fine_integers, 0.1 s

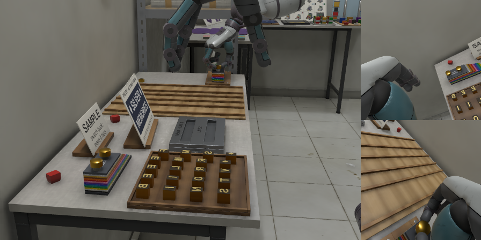R 637 -477 64, 1 1 -100, 85 53 1, 8, tips 24 37 133, 27 76 134, 9 54 88. L 580 468 292, 0 0 -100, -98 -20 0, 119, tips 22 14 152, 30 -130 154, 6 -130 154. Base. Camera 545 1114 415, 14 -93 -34, -99 -15 0
63668,-47716,6352,15275,27428,165,810,2383,3658,13254,2651,7620,13447,898,5395,8843,57952,46830,29170,24279,-19868,7,11900,2156,1354,15195,2991,-12965,15358,581,-13018,15446,0,0,0

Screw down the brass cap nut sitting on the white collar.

63571,-47710,6452,18496,25352,160,0,2525,4510,12969,2751,6921,13247,898,5396,8443,57992,46822,29132,24294,-19863,21,11900,2156,1352,15195,2991,-12965,15358,581,-13018,15446,15,-14,0
